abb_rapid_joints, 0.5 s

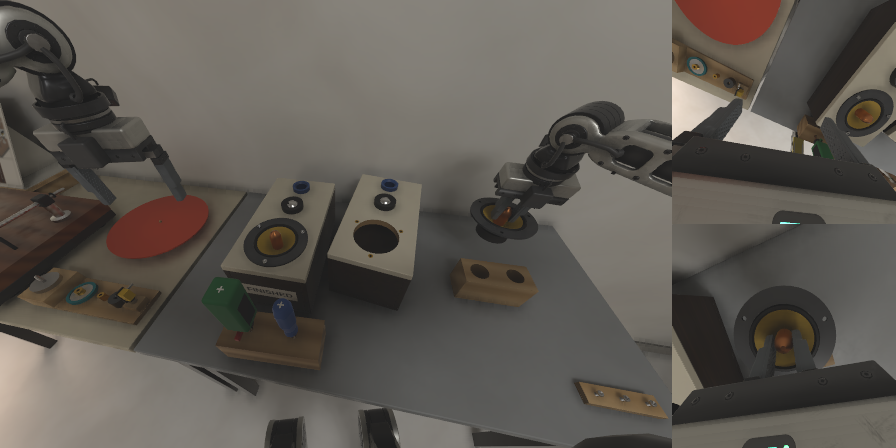R joints 72 74 -71 100 -103 86 48, 455 -414 915, 17 -8 -98, -38 -93 1, 23. L joints 109 56 -98 94 -79 96 -142, 461 299 1014, 0 0 -100, 0 -100 0, 110. Torso joints 378. Base. Head -5 45. Camera 121 -8 1254, 70 -6 -71, -9 -100 0
T_ROB_R: MoveAbsJ [72.4,73.6,-71.0,99.8,-102.8,85.7,47.5], vmax, fine, tool0;
T_ROB_R: g_MoveTo 23.4;
T_ROB_L: MoveAbsJ [108.6,56.4,-98.3,94.3,-79.2,96.5,-142.2], vmax, fine, tool0;
T_ROB_L: g_MoveTo 110.0;
Set_torso [378.1];
Set_base [0.0,0.0,0.0];
Set_head [-5.0,45.1];

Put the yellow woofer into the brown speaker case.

T_ROB_R: MoveAbsJ [76.6,63.9,-68.3,114.2,-101.7,96.7,64.9], vmax, fine, tool0;
T_ROB_R: g_MoveTo 0.0;
T_ROB_L: MoveAbsJ [108.6,56.6,-98.3,94.5,-79.3,96.4,-142.2], vmax, fine, tool0;
Set_base [-0.1,0.0,0.0];
Set_head [-5.1,45.0];
